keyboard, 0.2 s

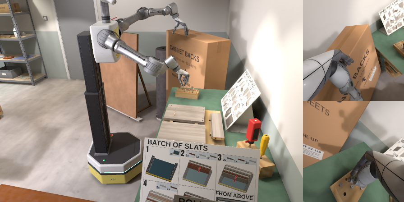R 241 687 1639, 0 100 0, 99 0 10, 0, tips 17 41 135, 17 60 136, 7 48 70, -11 45 62. L 244 353 2019, -17 99 0, -97 -17 16, 104, tips 9 10 133, 25 -112 135, 7 -113 135, -11 -113 131. Base. Camera 1509, -1 45 89, 100 3 0

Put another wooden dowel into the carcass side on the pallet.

R> a1 r13 s22 thumb 0 -1 0 index 0 1 0 middle 0 -1 2 ring 0 1 1
